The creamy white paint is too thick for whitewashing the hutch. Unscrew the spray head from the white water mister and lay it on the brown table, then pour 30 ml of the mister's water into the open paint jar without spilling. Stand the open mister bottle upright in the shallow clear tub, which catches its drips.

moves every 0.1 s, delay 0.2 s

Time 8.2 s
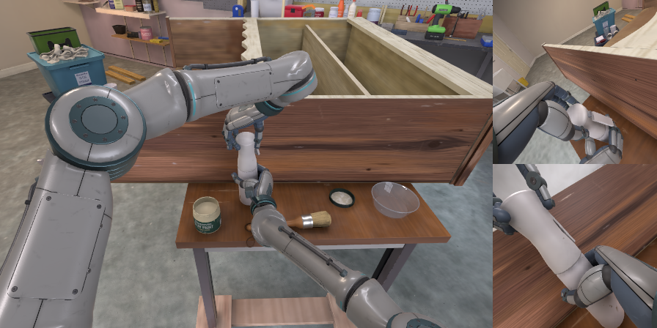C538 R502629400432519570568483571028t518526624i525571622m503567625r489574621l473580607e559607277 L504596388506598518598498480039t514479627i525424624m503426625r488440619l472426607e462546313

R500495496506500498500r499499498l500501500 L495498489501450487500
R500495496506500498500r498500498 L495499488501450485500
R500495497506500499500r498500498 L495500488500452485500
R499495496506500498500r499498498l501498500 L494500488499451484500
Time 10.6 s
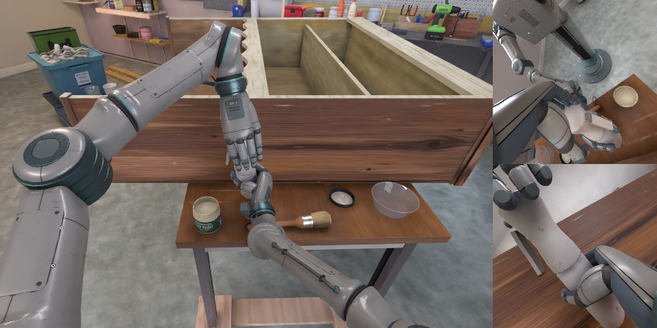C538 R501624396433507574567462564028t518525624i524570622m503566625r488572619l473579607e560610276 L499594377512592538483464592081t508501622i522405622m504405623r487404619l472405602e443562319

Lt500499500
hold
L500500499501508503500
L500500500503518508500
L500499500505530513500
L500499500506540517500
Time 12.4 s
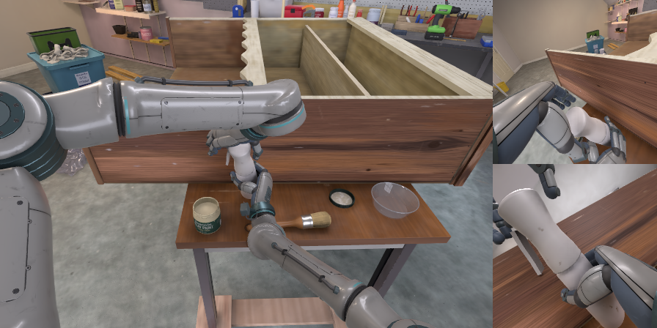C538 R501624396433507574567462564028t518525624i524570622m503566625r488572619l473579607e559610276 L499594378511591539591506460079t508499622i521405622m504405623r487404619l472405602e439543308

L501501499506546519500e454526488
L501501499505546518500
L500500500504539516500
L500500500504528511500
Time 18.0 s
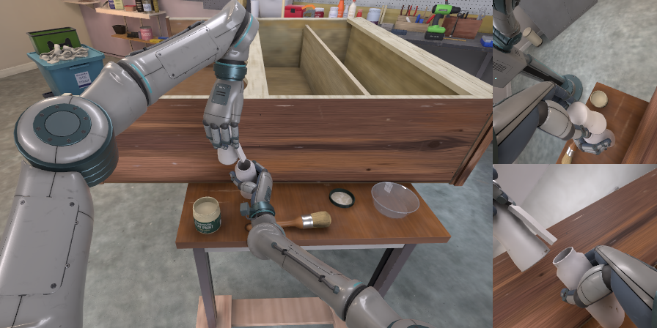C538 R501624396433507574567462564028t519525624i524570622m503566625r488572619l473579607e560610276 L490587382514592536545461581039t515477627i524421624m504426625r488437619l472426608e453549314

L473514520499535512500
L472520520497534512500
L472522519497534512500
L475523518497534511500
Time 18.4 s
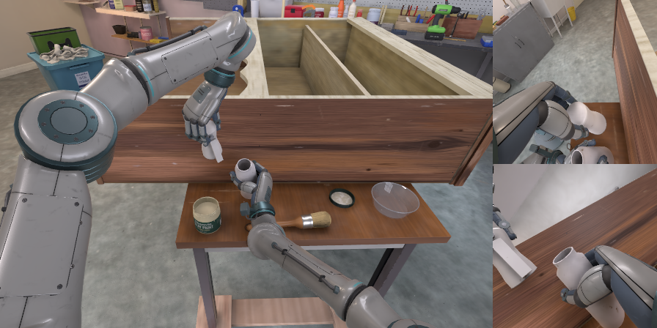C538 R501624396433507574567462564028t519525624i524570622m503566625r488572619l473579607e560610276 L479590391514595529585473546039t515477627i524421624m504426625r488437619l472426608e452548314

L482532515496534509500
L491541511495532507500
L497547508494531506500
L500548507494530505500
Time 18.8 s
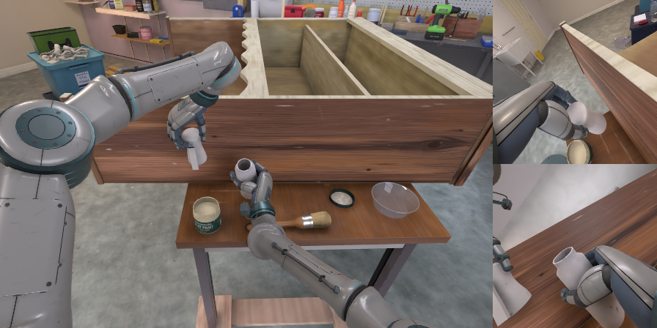C538 R501624396433507574567462564028t519525624i524570622m503566625r488572619l473579607e560610276 L468601398510598517599490498039t515477627i524421624m504426625r488437619l472426608e443551314

L501548505495528505500e484523504
L501544504496524504500
L501535503497516502500
L501526501499509501500
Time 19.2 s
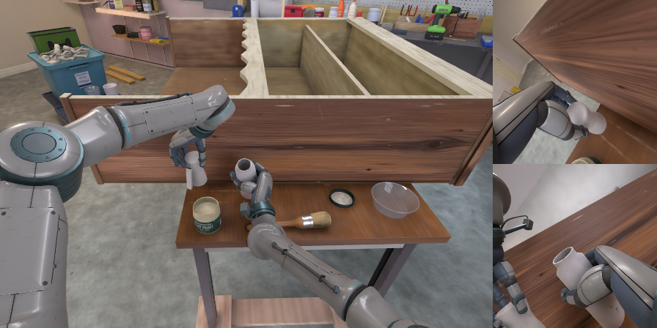C538 R501624396433507574567462564028t519525624i524570622m503566625r488572619l473579607e560610276 L467622401506600503589497454039t515477627i524421624m504426625r488437619l472426608e436560316

L501518500500504500500
L500512499
L500507499
L500504500
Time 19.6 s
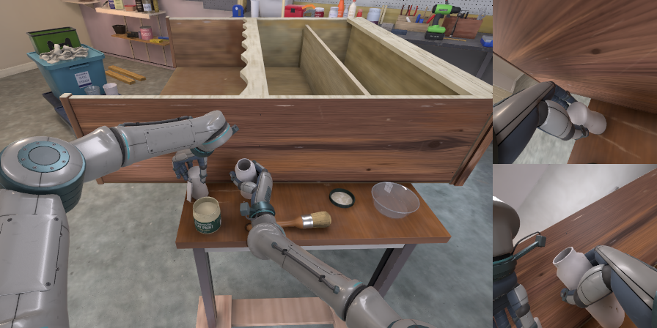C538 R501624396433507574567462564028t519525624i524570622m503566625r488572619l473579607e560610276 L467634401503600500580497440039t515477627i524421624m504426625r488437619l472426608e435565317

hold
hold
hold
Lt498502498i500491499m500485500r500489500l500486497
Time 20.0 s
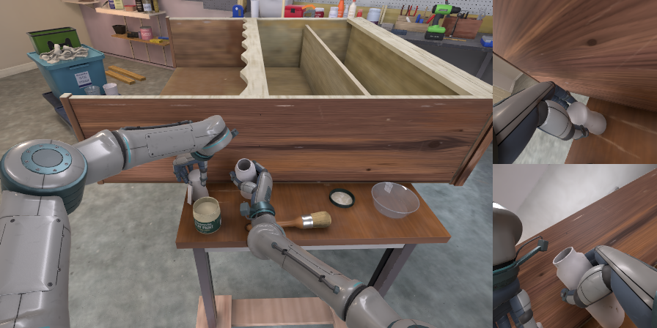C538 R501624396433507574567462564028t519525624i524570622m503566625r488572619l473579607e560610276 L467637401504600500580497440039t515477627i524421624m504426625r488437619l472426608e435566317

Lt494532495i500488499m500481501r501482502l501484496
Lt494537493i499487498m501480500r500481502l500484495
Lt496528494m500484498r500481500l500491497
Lt499507496i499497499m500495498r499484498
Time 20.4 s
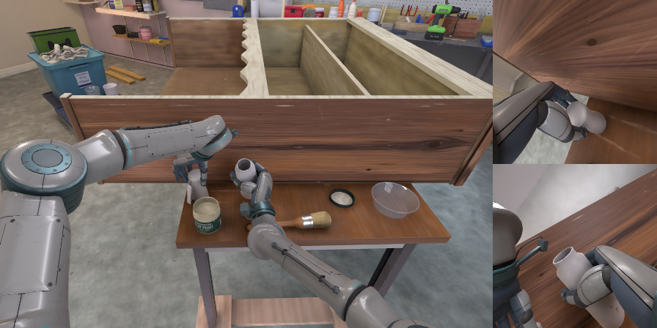C538 R501624396433507574567462564028t519525624i524570622m503566625r488572619l473579607e560610276 L467637401504600500580497440055t513484626i524414623m504415625r488427620l472415605e435566317

Lt500495500i499499500m500501499
Lt501492501i498501500m500503499
Lt501493501i499500500r500499500
Lt501495500i499499500
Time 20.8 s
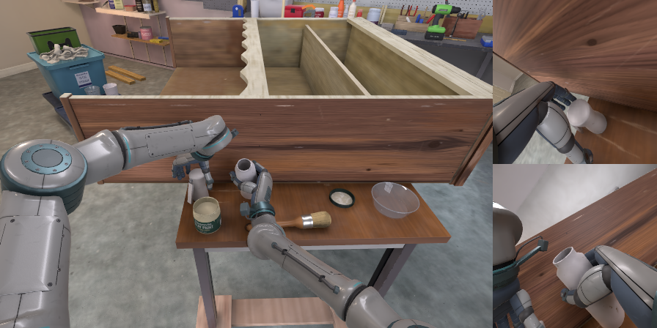C538 R501624396433507574567462564028t519525624i524570622m503566625r488572619l473579607e560610276 L467637401504600500580497440088t509508621i523406622m504403624r487406620l472406602e435566317

Lt500497500
hold
hold
R500499500499500500500 L500494500
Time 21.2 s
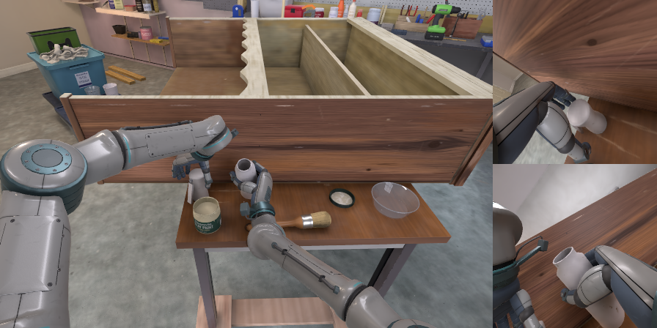C538 R501624396433507574567462564028t519525624i524570622m503566625r488572619l473579607e560610276 L467637401504600500580497440080t510500621i521405622m504405623r487405620l472406602e435566317

R500497500497500500500 L500486499500501500500
R500495500494500499500 L498476497500502499500
R501493500491499499500 L494471493501504498500
R500491500488499499500 L487479487502509496500
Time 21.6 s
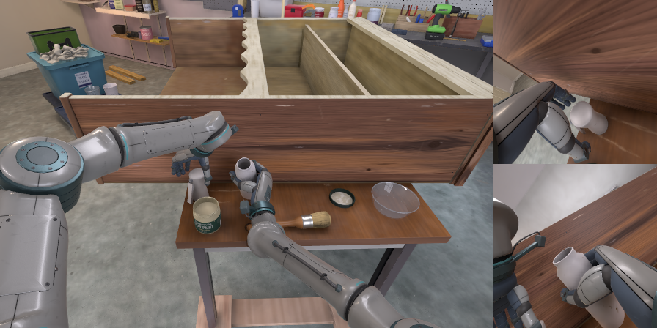C538 R500624396433509574567464565028t519525624i524570622m503566625r488572619l473579607e560609276 L467634401504600500580497440080t510499622i521405622m504405623r487405620l472406602e434565317

R499490500486499499500 L481490482504514495500
R498489500485498499500 L477496479504516493500
R499490499484498498500e510475504 L477497478504516493500
R499495494487498493500 L479499479504516493500
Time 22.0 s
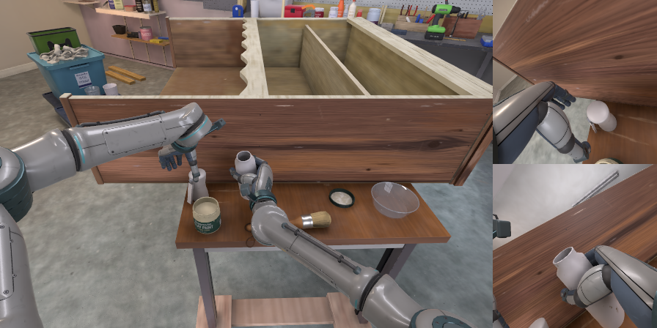C538 R500621396432524569566477572028t519525624i524570622m503566625r488572619l473579607e566604277 L461625395510599503569495427080t510499622i521405622m504405623r487405620l472406602e421563309

R498501490492497489500 L480501480504516493500
R498506487495497486500 L479507479504516493500
R497508485498496484500 L478514479505516493500
R497509484499495483500 L478520479505516493500
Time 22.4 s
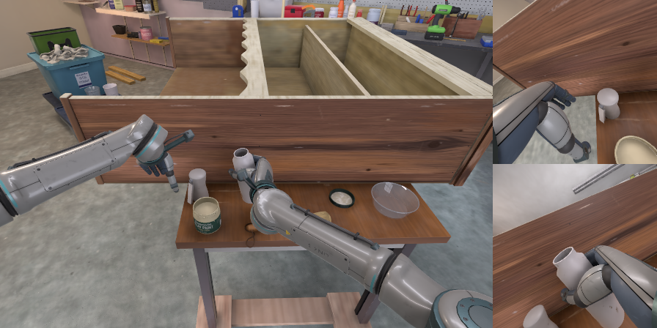C538 R500620393434542562561482577028t519525624i524570622m503566625r488572619l473579607e570594279 L452624386522597506548494413080t510499622i521405622m504405623r487405620l472406602e401576294

R498510484500496484500 L478522480504515493500
R497510485500496484500 L479524480503515493500
R496510486499496484500 L481522482504514494500
R495509489499496484500 L485517486503511496500
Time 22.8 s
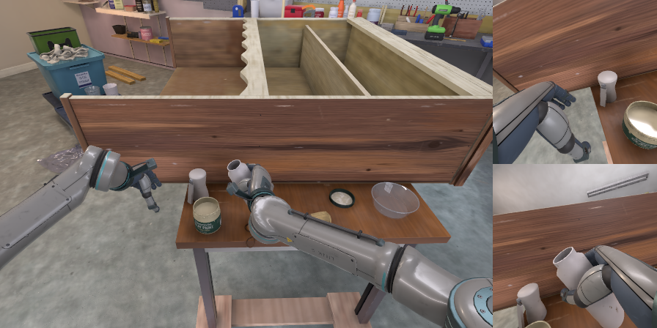C538 R499625386442558558550469581028t519525624i524570622m503566625r488572619l473579607e573587278 L443633377533594506526497403080t510499622i521405622m504405623r487405620l472406602e392599275

R494508492499497483500e491488502 L490510491502507497500
R493508496499498483500 L496505496
R492508498499498484500
R492507499499498484500 L500500500
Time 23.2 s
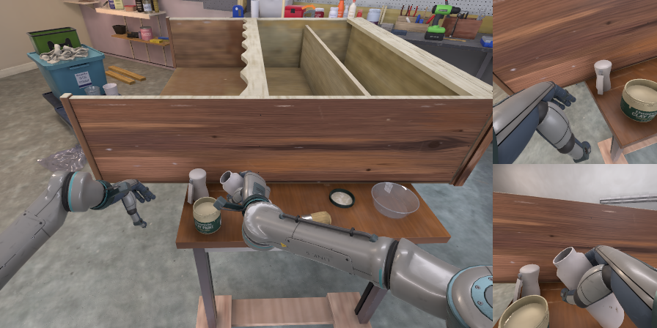C538 R497630382456571554537459584028t519525624i524570622m503566625r488572619l473579607e571581279 L438639372540592505512501401080t510499622i521405622m504405623r487405620l472406602e392609264

R491507499499498483500
R492507499499498483500
R493507499499498483500
R495507499500499484500e483502502
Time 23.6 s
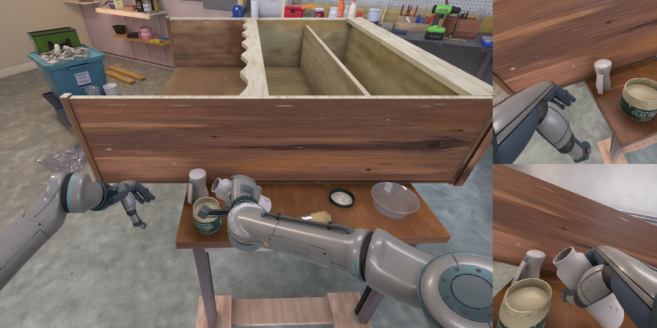C538 R494634381473581552523453585028t519525625i524570622m503566625r488572619l473579607e562577280 L438639372539592505512500401080t510499622i521405622m504405623r487405620l472406602e392610263

R496506499501500484500e488508501
R497505500501500487500e490508501
R498504500501500489500e491507501
R499502500501500492500e495505500
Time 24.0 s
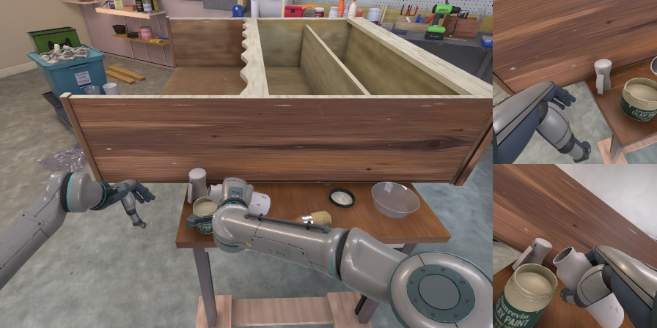C538 R492637381492585552511449585028t519525625i524570622m503566625r488572619l473579607e555577281 L438639372539592505512500401080t510499622i521405622m504405623r487405620l472406602e392610263

R499501499500500495500
hold
hold
Re502502500
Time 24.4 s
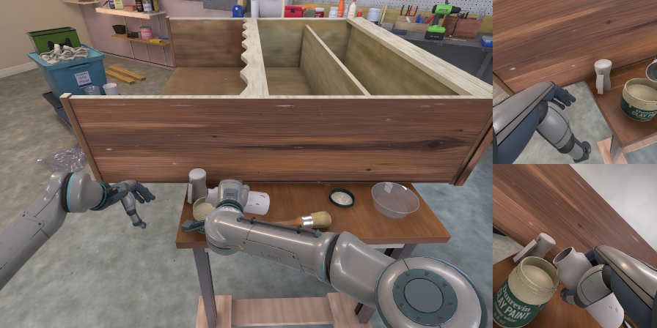C538 R492638381500585553506447585028t519525625i524570622m503566625r488572619l473579607e552580281 L438639372539592505512500401080t510499622i521405622m504405623r487405620l472406602e392610263

hold
hold
hold
hold
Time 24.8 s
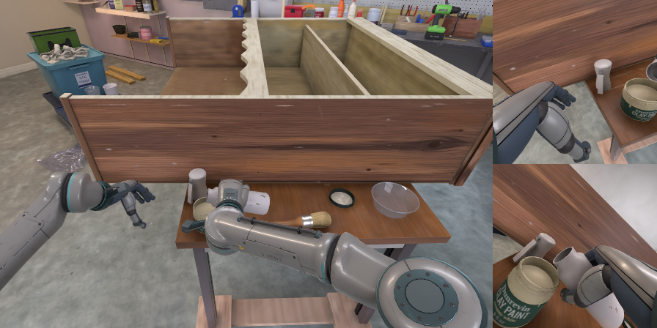C538 R492638381500585553506447585028t519525625i524570622m503566625r488572619l473579607e553580281 L438639372539592505512500401080t510499622i521405622m504405623r487405620l472406602e392610263

hold
hold
hold
hold
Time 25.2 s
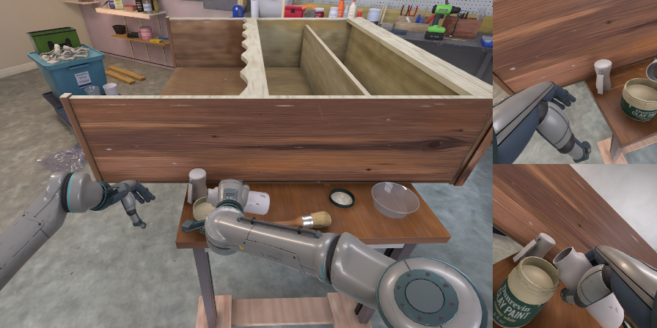C538 R492638381500585553506447585028t519525625i524570622m503566625r488572619l473579607e553580281 L438639372539592505512500401080t510499622i521405622m504405623r487405620l472406602e392610263

hold
hold
R500499502500500499500
R500498504500501498500e498506500
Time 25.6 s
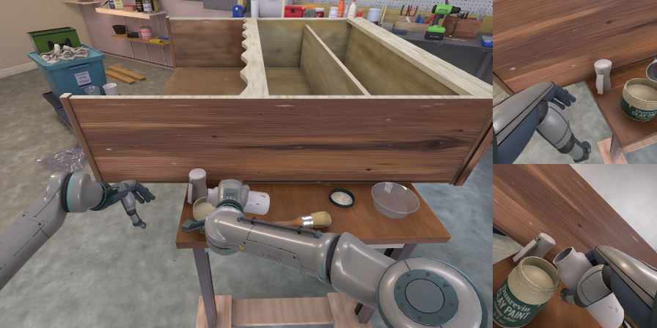C538 R492638381500585553506447585028t519525625i524570622m503566625r488572619l473579607e553580281 L438639372539592505512500401080t510499622i521405622m504405623r487405620l472406602e392610263

R500498503500501497500e499508500
R500499501500500496500e498504500
R500499500501500495500e498501499
R500497500501500495500 Le499496500
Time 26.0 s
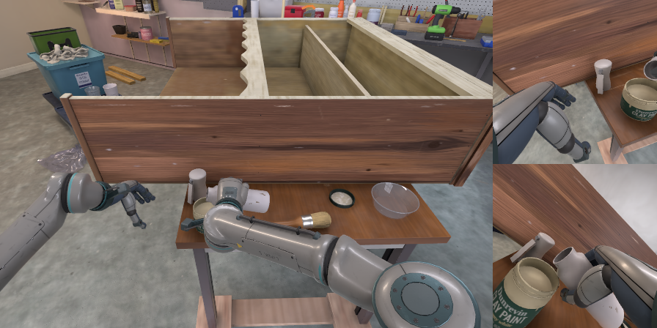C538 R492638382503585553505447585028t519525625i524570622m503566625r488572619l473579607e552582281 L438639372539592505512500401080t510499622i521405622m504405623r487405620l472406602e392609263

R500498500500500495500
R500498500500500495500e498502500
R500498499501500496500e500504500
R501499499501500496500e500502500
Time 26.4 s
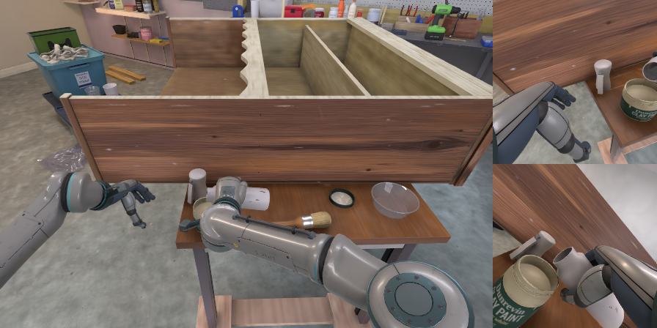C538 R493638382509584553501446584028t519525625i524570622m503566625r488572619l473579607e550582281 L438639372539592505512500401080t510499622i521405622m504405623r487405620l472406602e392609263

R499499500e500503500
R499498500500500498500e499502500
Re499500500
hold
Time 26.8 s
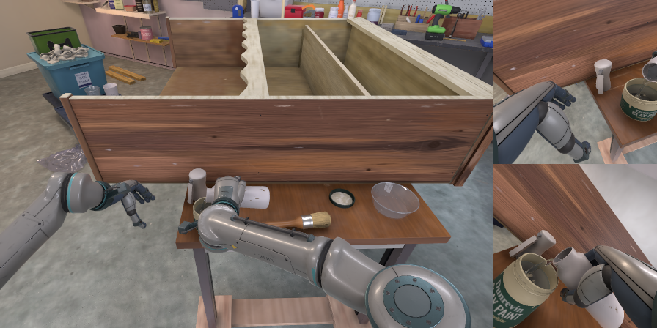C538 R493637382513583554498446584028t519525625i524570622m503566625r488572619l473579607e550584281 L438639372540592505512500401080t510499622i521405622m504405623r487405620l472406602e392609263

hold
hold
hold
hold
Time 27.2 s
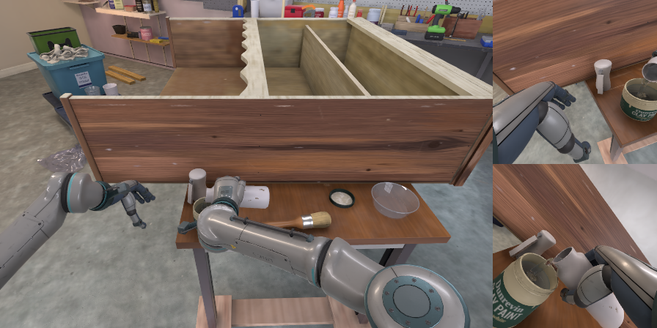C538 R493637382513583554498446584028t519525625i524570622m503566625r488572619l473579607e550584281 L438639372539592505512500401080t510499622i521405622m504405623r487405620l472406602e392609263

hold
hold
R500500500499500503500
R500501500499500507500
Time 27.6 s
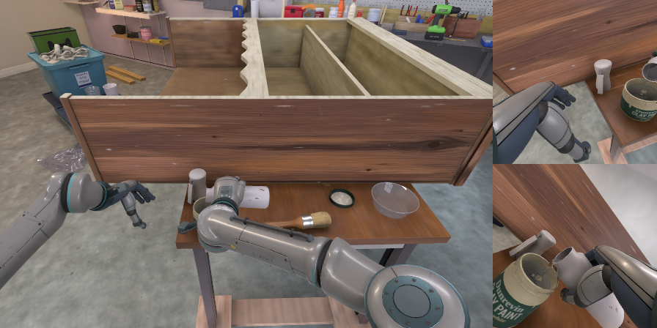C538 R493637382513583554498446584028t519525625i524570622m503566625r488572619l473579607e550584281 L438639372539592505512500401080t510499622i521405622m504405623r487405620l472406602e392609263

R500501499499500508500
R500501499499500508500
R500501500500500507500
R500501500500500504500
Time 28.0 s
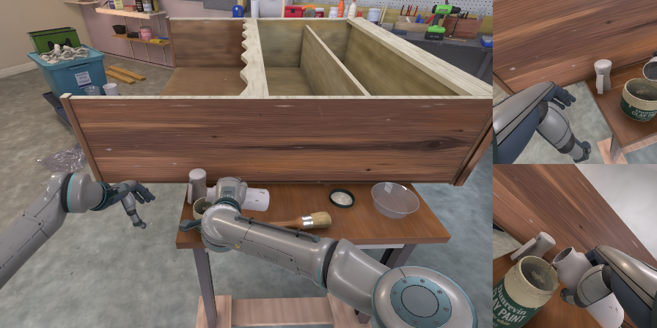C538 R492638382506584553502447585028t519525625i524570622m503566625r488572619l473579607e552585281 L438639372539592505512500401080t510499622i521405622m504405623r487405620l472406602e392609263

hold
hold
R500499500500500500500
hold
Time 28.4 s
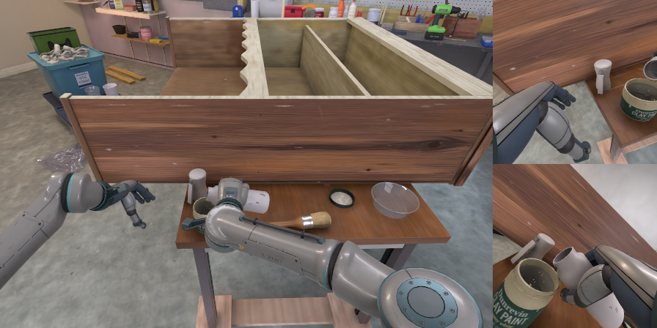C538 R492638382500585553506447585028t519525625i524570622m503566625r488572619l473579607e554586281 L438639372540592505512500401080t510499622i521405622m504405623r487405620l472406602e392609263

hold
hold
hold
hold
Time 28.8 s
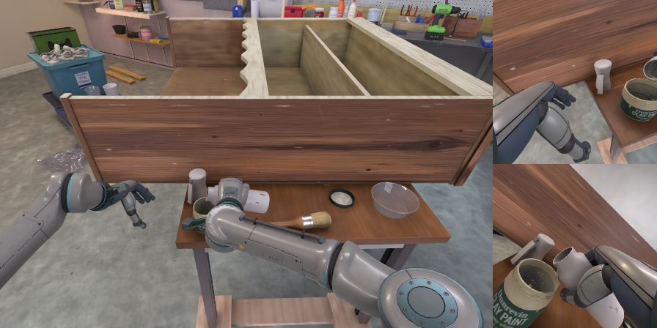C538 R492638382500585553506447585028t519525625i524570622m503566625r488572619l473579607e554586281 L438639372539592505512500401080t510499622i521405622m504405623r487405620l472406602e392609263

hold
hold
hold
hold
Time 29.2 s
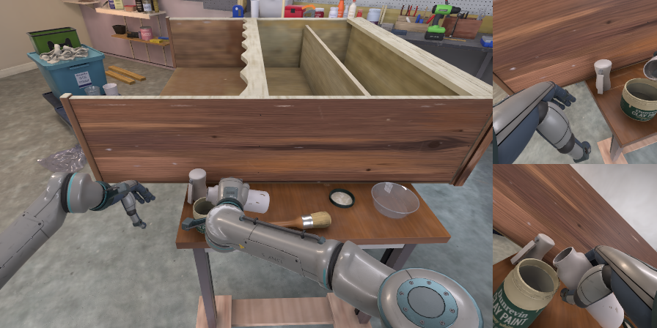C538 R492638382500585553506447585028t519525625i524570622m503566625r488572619l473579607e554586281 L438639372539592505512500401080t510499622i521405622m504405623r487405620l472406602e392609263

hold
R500497499500500501500
R501494499499500504500
R503489500499500508500
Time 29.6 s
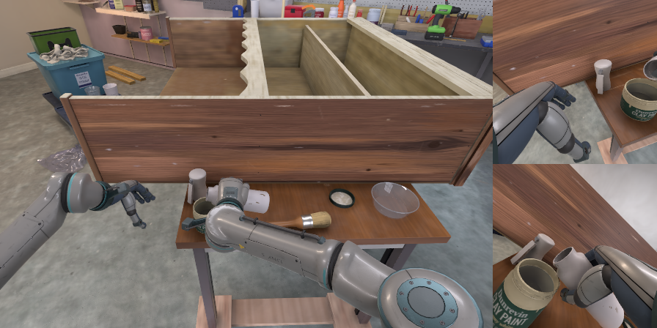C538 R492638382500585553507447585028t519525625i524570622m503566625r488572619l473579607e554586281 L438639372539592505512500401080t510499622i521405622m504405623r487405620l472406602e392609263

R505485500499500511500
R507481500499500514500
R508479501499501517500
R513478502500502518500
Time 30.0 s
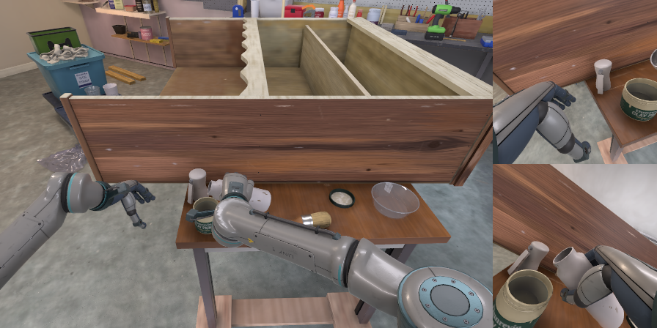C538 R493633382488585552514450585028t519525625i524570622m503566625r488572619l473579607e559585281 L438639372540592505512500401080t510499622i521405622m504405623r487405620l472406602e392609263

R519480503501504517500
R526482504502507516500
R532484505503510515500
R536485506504512514500e522509493
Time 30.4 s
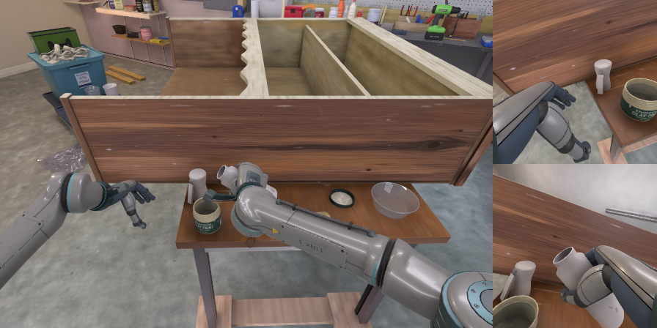C538 R499624383469578553531455584028t519525625i524570622m503566625r488572619l473579607e569585279 L438639372540592505512500401080t510499622i521405622m504405623r487405620l472406602e392609263

R537486507505512513500e519510493
R541488508505512513500
R546489508505511512500
R549495507504510511500
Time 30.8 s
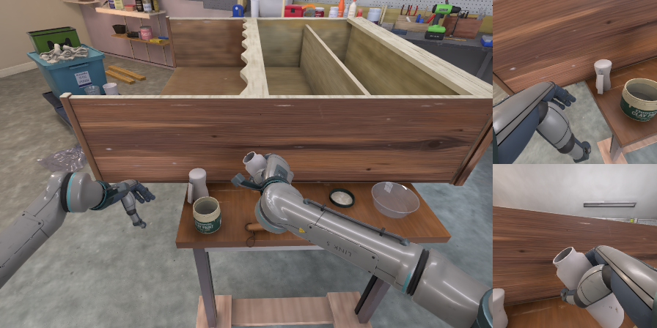C538 R513618386463569563551459575028t519525625i524570622m503566625r488572619l473579607e579588276 L438639372540592505512500401080t510499622i521405622m504405623r487405620l472406602e392609263

R552496508504510511500
R553498507503509510500e521511487
R554498507503509509500
R552498508503509509500
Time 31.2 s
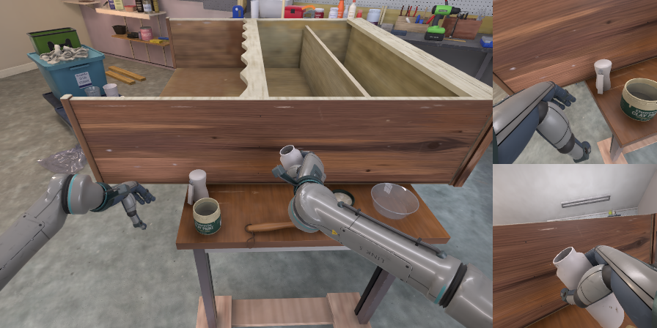C538 R534616390463557573569465563028t519525625i524570622m503566625r488572619l473579607e588592272 L438640372540592505512500401080t510499622i521405622m504405623r487405620l472406602e392609263

R552498508504509510500
R553498507504509510500
R551498507503509509500e508508492
R552498508503509509500
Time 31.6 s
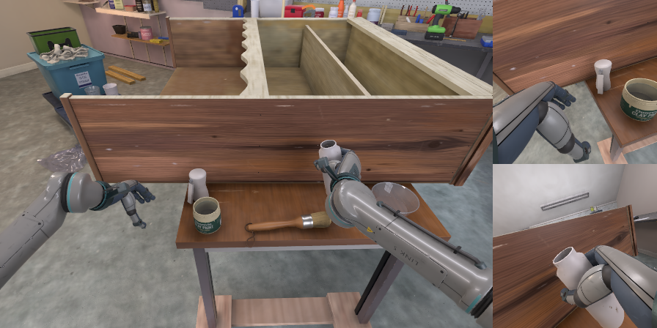C538 R561614394465546582583475549028t519525625i524570622m503566625r488572619l473579607e596595267 L438639372540592505512500401080t510499622i521405622m504405623r487405620l472406602e392609263

R553499508503509510500
R552500507503508509500
R553503507503508509500
R551509506503507507500e498508499
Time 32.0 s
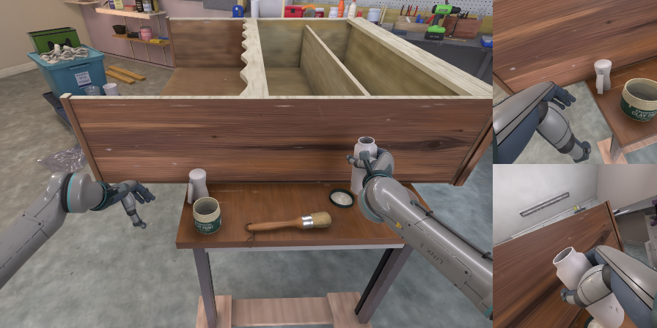C538 R581613397470539587591484538028t519525625i524570622m503566625r488572619l473579607e598597264 L438639372539592505512500401080t510499622i521405622m504405623r487405620l472406602e392609263

R548513505502505505500e495511503
R542513505501504505500e493507504
R535511504501504504500e491504505
R523507502501503502500e493501505
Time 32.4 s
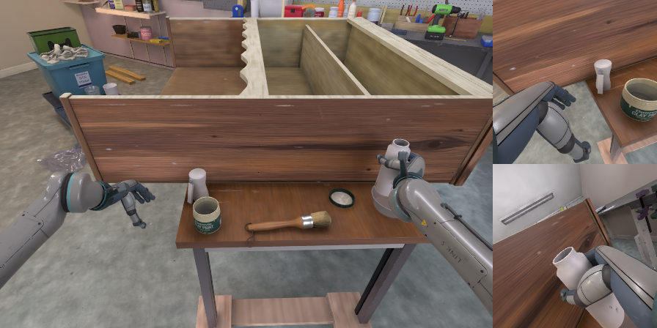C538 R607617401475531592596495528028t519525625i524570622m503566625r488572619l473579607e598600264 L438639372539592505512500401080t510499622i521405622m504405623r487405620l472406602e392609263

R513504501501502501500
R506501500
hold
hold
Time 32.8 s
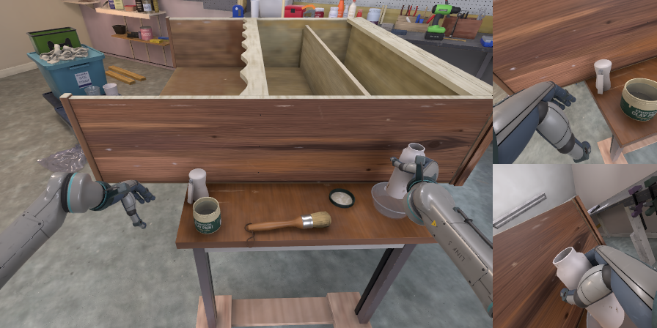C538 R616620402477529593597497525028t519525625i524570622m503566625r488572619l473579607e595602266 L438639372539592505512500401080t510499622i521405622m504405623r487405620l472406602e392609263

R500503498
R500508496
R500516496500500501500
R500521497
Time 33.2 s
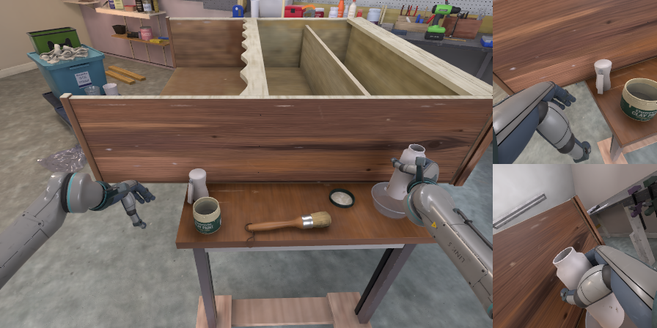C538 R616621401477529593597497525028t519525625i524570622m503566625r488572619l473579607e595602266 L438639372539592505512500401080t510499622i521405622m504405623r487405620l472406602e392609263

R500521499
R500518500
R499513500
R499510499
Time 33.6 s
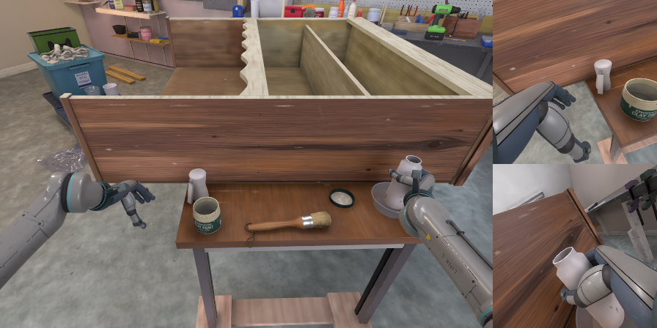C538 R616630400477528593597498525028t519525625i524570622m503566625r488572619l473579607e593606265 L438639372539592505512500401080t510499622i521405622m504405623r487405620l472406602e392609263

R500506499
R500505500
hold
hold
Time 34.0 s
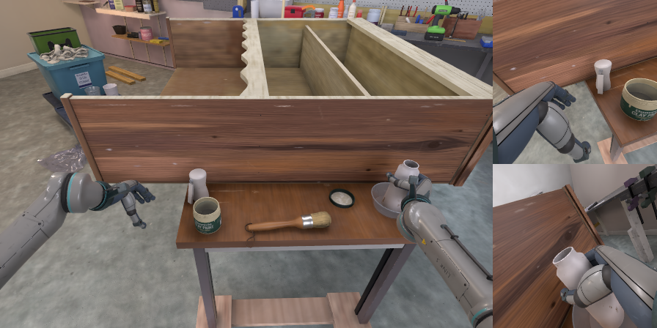C538 R616633400477528593597498525028t519525625i525570622m503566625r488572619l473579607e592608266 L438639372540592505512500401080t510499622i521405622m504405623r487405620l472406602e392609264

Rt496520495i500501500m500505500r500507500l500507498
Rt490481498i502518500m500514501r501519501l501512497
R501505500t489473498i501519500m500520503r502515501l503513495
Rt491472497i500519498m500520501r502511500l502513495
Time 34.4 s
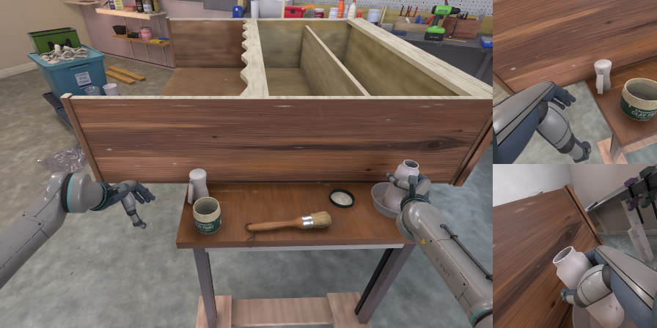C538 R616633401477528593597498525030t519527624i525575623m503570625r488576619l473583606e592607267 L438639372540592505512500401080t510499622i521405622m504405623r487405620l472406602e392609264

R500500500501500500500t495478497i499519496m500520500r500506501l499510495
Rt496484497i498514496m500514498r499504501l497509496
R500500500t497492499i497507498m500512497r498504501l497505498
Rt499498500m500508496r499506500
